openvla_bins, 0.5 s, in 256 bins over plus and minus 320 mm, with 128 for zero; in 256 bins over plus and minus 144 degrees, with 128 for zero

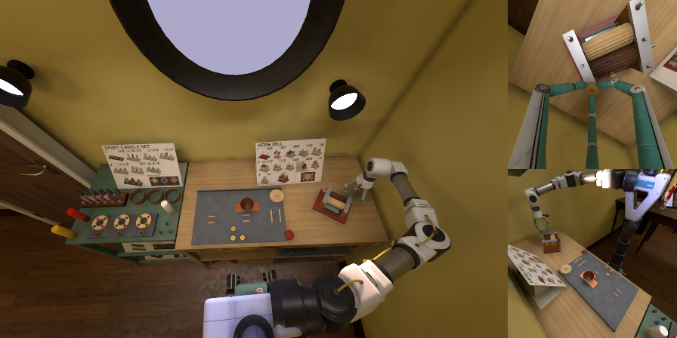R 557 149 1156, 0 54 84, -13 -83 54, 24, tips 0 -19 199, 16 9 199, -16 9 199. Base. Camera 1185, -1 -54 -84

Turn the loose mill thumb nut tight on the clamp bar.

128 128 128 128 98 81 46 128 126 128 129 129 128 126 129 128 128 128 128
